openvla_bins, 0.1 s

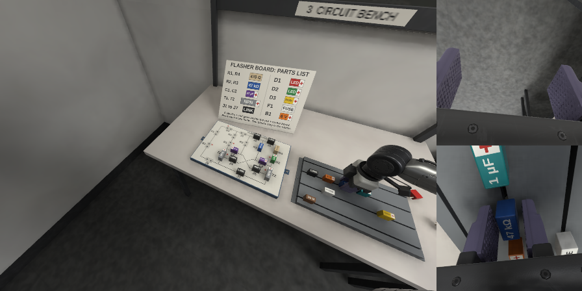R 496 151 560, 0 62 78, -45 70 -55, 28. L -564 128 270, 0 62 79, 43 -71 56, 94. Base. Head -25 52. Camera 555, 0 -62 -79

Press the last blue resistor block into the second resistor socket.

128 128 128 128 128 129 76 128 128 128 128 128 128 255 128 128 128 128 128
